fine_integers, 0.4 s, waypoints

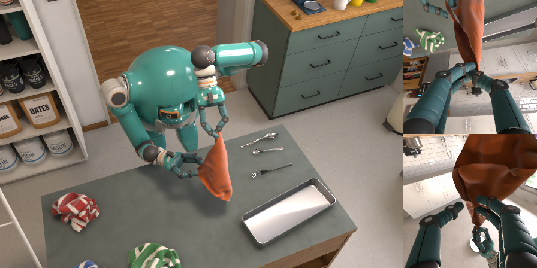R 543 -31 1050, 77 57 30, -60 80 1, 22, tips 0 -20 146, 12 19 147, -12 19 147. L 573 22 1261, 58 -2 -81, 17 98 9, 0, tips 0 1 143, 12 2 145, -12 -1 146. Base. Camera 1253 -253 2101, -62 21 -76, 33 95 -1
54339,-3139,104995,-3966,12181,5537,2222,0,-1997,14552,1152,1925,14659,-1151,1944,14654,57255,2232,126140,2468,25118,457,0,0,52,14304,1152,201,14550,-1152,-96,14610,0,0,0

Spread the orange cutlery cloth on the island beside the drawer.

54340,-3140,104997,-3998,12177,5606,776,0,-1208,14552,1151,1149,14661,-1152,1168,14656,57252,2234,126145,2459,25121,461,2,0,-2079,12879,1151,2002,13421,-1152,1839,13476,17,-3,1
